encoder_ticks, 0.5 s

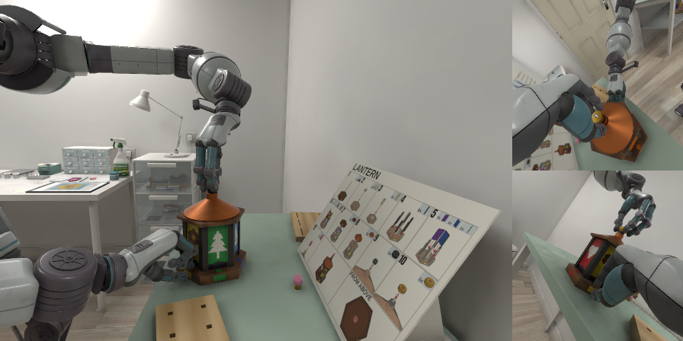R joints 14 52 -34 113 144 -6 -106, 542 -137 31, 47 48 -74, 52 53 67, 0, tips 21 44 153, 24 72 155, 9 54 93. L joints 113 30 -111 102 118 -43 -46, 600 -68 222, 0 2 -100, 21 98 2, 30, tips 21 -32 153, 33 -83 155, 8 -83 155. Torso joints 522. Base. Camera 657 -726 371, 7 98 -18, 100 -7 2
2203,2637,1656,3329,3684,1981,840,0,21,44,153,24,72,155,9,54,93,3331,2386,787,3203,3394,1560,1522,30,21,-32,153,33,-83,155,8,-83,155,522,0,0,2048

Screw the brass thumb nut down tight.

2209,2639,1650,3330,3683,1986,842,0,21,44,153,24,68,154,9,54,93,3490,2352,588,3311,3128,1820,2087,31,21,-32,153,33,-83,155,8,-83,155,520,0,0,2048
